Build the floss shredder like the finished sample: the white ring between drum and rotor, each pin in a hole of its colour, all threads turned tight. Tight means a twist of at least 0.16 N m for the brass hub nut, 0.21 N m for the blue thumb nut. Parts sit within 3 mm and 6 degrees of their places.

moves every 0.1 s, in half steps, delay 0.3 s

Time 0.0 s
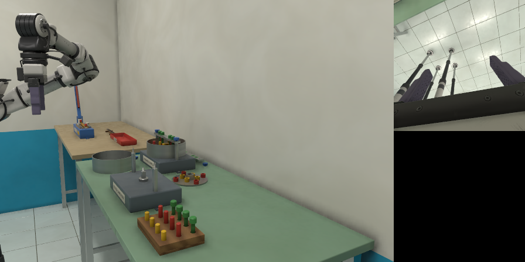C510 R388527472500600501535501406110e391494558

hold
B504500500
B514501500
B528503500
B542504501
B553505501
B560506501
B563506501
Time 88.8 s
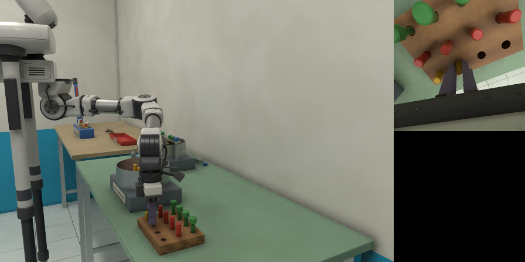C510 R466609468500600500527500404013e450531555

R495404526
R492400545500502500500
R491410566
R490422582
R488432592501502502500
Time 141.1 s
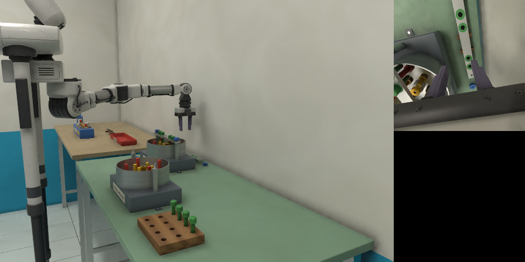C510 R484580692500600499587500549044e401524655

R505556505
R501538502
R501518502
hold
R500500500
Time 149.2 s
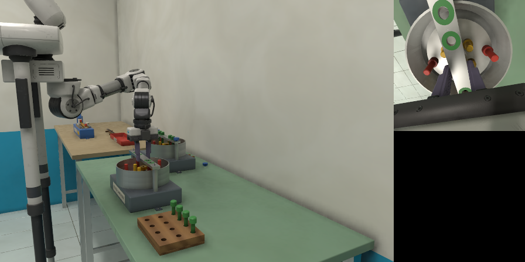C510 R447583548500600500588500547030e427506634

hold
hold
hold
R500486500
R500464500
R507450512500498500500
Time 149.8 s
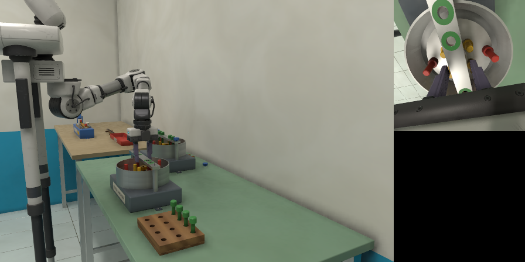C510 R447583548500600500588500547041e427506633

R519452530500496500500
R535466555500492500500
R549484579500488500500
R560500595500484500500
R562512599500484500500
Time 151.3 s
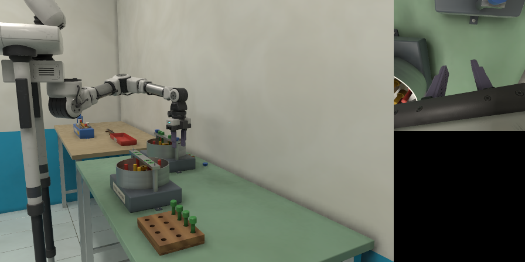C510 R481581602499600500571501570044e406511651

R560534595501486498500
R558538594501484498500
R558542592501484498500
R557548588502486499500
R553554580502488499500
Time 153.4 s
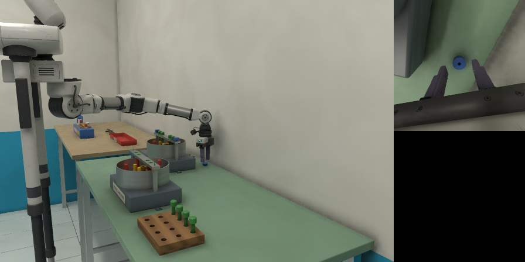C510 R510612651500600500549500587047e423535643

hold
R500500500500500500474
R500500500
hold
hold
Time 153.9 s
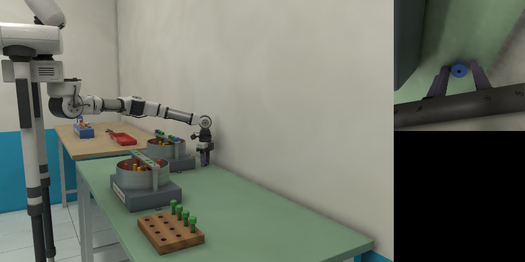C510 R510618651500600500549500587042e423538642

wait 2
R499474498
R496448491500498500500
R490422475500490500500
R483414454499482502500
R476416434499474502500
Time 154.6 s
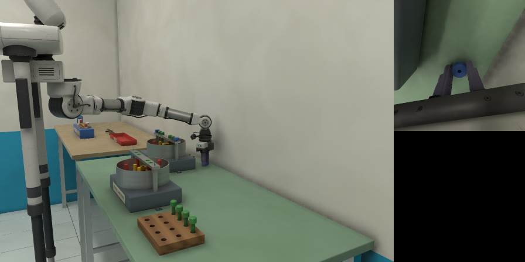C510 R510617651500600500549500587026e423538642

R470430419498468501500
R466446410498462499500
R464456403498460499500
R463466397498458501500
R463472397498458501500
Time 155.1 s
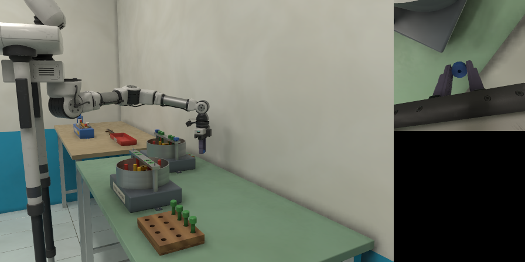C510 R506596638500600501533499594026e417524647

R462476395498458501500e502478494
R462478395498458501500
R462480395499456502500
R462478395499456502500
R462478395498456499500
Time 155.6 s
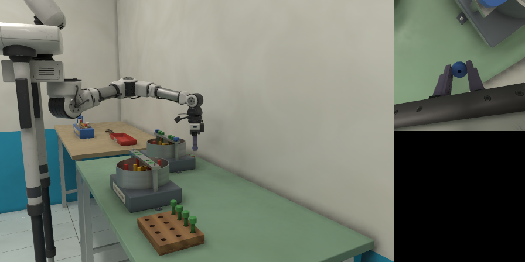C510 R496587612500600500496500600026e414515647

R461478397498456499500
R461478397499458502500
R462478395499458502500
R462478395498456501500e533476461
R462478395498456501500e538502467
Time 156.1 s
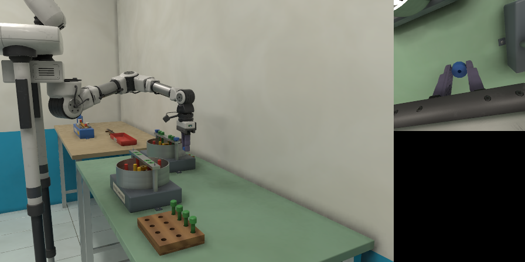C510 R486581585500600500458500591026e418507642

R461478397500458500500e541504461
R461478397500458500500e542494451
R462478395500456500500e547504448
R460480394499456502500e548506443
R461484397499456502500e545494433
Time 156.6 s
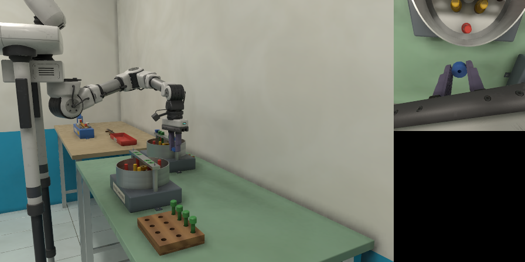C510 R476575558500600500428500569026e428504632

R463490399500458500500e538480427
R467498408498462499500
R471508424498468499500
R484518452499480502500
R494522478499490502500
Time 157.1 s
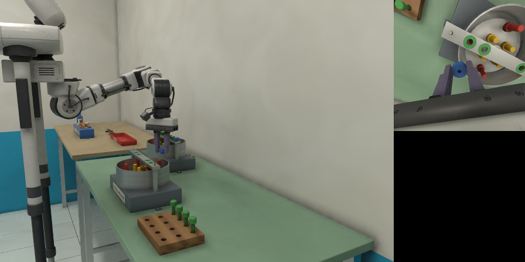C510 R467571531500600501407500536026e439501616

R499516496
hold
hold
R500500500
hold
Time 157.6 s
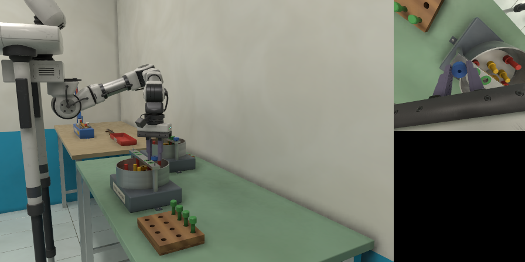C510 R463575520499600500402499520026e444501606

hold
R500502500501492498500
R501504498501486498500
R501508498500488500500
R500512500
R500516500
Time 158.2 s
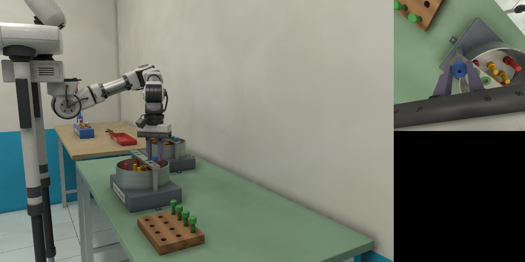C510 R463575520500600500401500517026e444501606

R500516500
R500512500
hold
hold
R500502500500546500500
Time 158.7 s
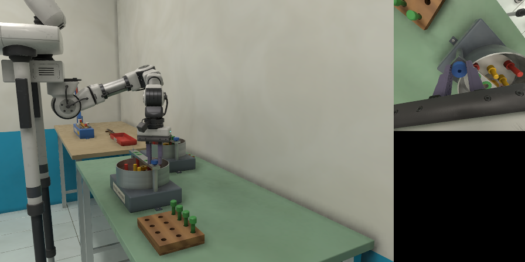C510 R462578519500600500401500514026e444502606

R500502500499592498500
R500502500499614498500
R500502500500616500500
R500502500500616500500
R500502500498616499500
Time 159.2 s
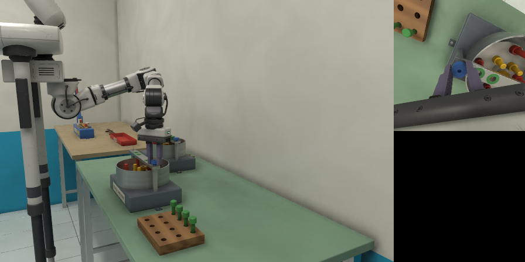C510 R462578519500600500414500552026e445504606

R500502500498616499500
R500504500499616498500
R500504500499616498500
R500504500500616500500e505530503
R498504499500616500500
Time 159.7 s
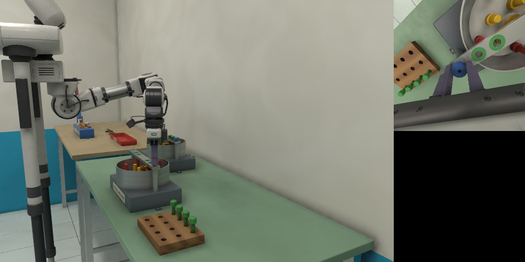C510 R462578520500600500500500600026e446510607

R498504499500618500500
R498504499500618500500
R498504499500616500500
R500504500500616500500
R498504499500616500500
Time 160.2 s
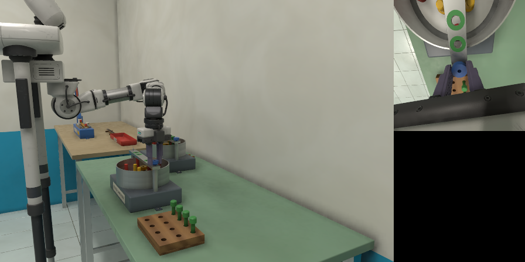C510 R463578520500600500586500551026e447516608

R498504499500616500500
R498504499500616500500
R498504499500618500500
R498504499498618499500
R498504499498616499500
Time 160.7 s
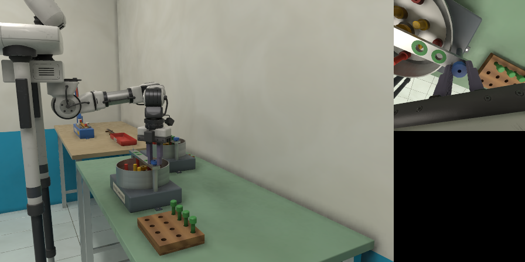C510 R463578520500600500588500453026e448520608

R498504499500616500500
R498504499500616500500
R498504499500616500500
R498504499500616500500e502522501
R498504499500618500500
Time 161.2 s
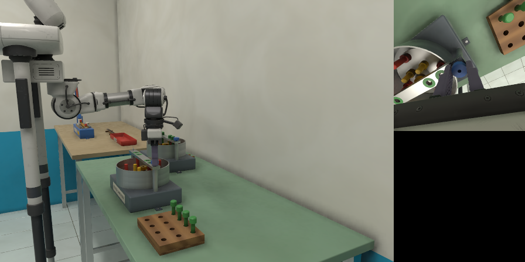C510 R463578520500600500505500400026e448523608

R498504499500618500500
R498504499500610500500
R498504499498570499500
R498504499498528499500
R498504499500506500500
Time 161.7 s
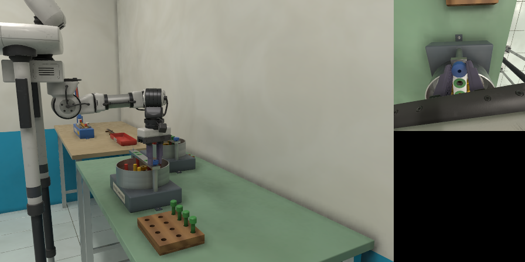C510 R463578520500600500417500444026e448527608

hold
R498504499500502500510
R498502499500500500509
hold
hold
hold
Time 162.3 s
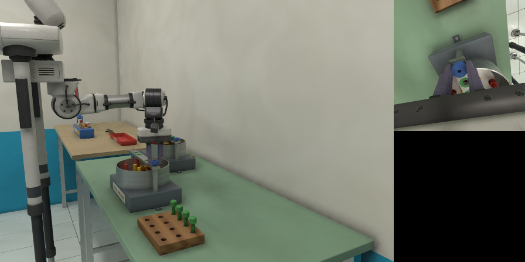C510 R463578520500600500407500463026e448527608

hold
R500500500500494500500
R500500500500458500500
R500500500500418500500
R502500501500396500500
